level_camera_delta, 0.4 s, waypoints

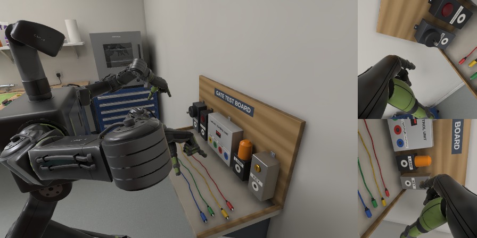R 26 394 507, 45 76 -47, 77 -7 64, 72, tips 15 -12 123, 15 106 124, 6 44 74, -10 40 66, -21 39 60. L -118 331 1012, -15 89 44, -95 0 -32, 72, tips 15 12 123, 15 -106 124, 6 -44 74, -10 -40 66, -21 -39 60. Base. Camera 585, -2 42 91, 100 4 0

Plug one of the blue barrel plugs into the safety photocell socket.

R489509481499510504499t500500500i500500500m500500501r500500500l501499500 L500500500500500500499t500500500i500500500m500500501r500500500l500500501 B500500500
